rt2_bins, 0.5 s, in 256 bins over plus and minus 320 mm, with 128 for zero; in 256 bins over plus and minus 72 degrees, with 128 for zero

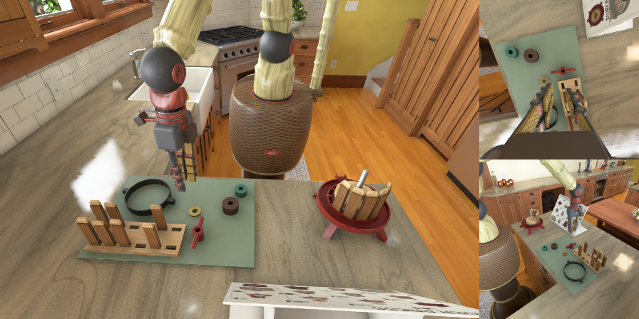R 571 -275 225, 1 1 -100, 98 -20 1, 28. Base. Camera 1028 -127 653, -79 -1 -62, -2 100 1

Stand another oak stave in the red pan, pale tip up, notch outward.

0 130 98 107 128 129 141 201 128 128 128
